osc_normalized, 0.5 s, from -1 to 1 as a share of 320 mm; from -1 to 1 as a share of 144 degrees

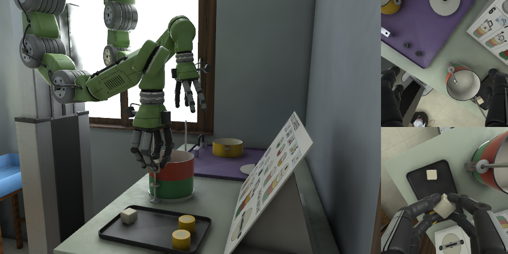R 510 -267 156, 0 -1 -100, 21 98 -1, 10, tips 18 -13 146, 18 13 146, -18 12 146, -18 -13 146. L 477 30 261, 10 5 -99, 68 -73 3, 126, tips 18 84 141, 18 -85 140, -18 -84 141, -18 84 140. Base. Camera 878 -874 384, -40 90 -19, 91 40 1

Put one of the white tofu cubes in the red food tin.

[0.073, 0.363, 0.025, 0.000, -0.001, 0.020, 1.00, 0.000, 0.000, 0.000, 0.000, 0.000, 0.000, 0.000, 0.000, 0.000, 0.000, 0.000, 0.000, 0.032, 0.428, -0.131, -0.011, 0.011, 0.041, -1.00, 0.000, 0.000, 0.000, 0.000, 0.000, 0.000, 0.000, 0.000, 0.000, 0.000, 0.000, 0.000, 0.000, 0.000, 0.000]
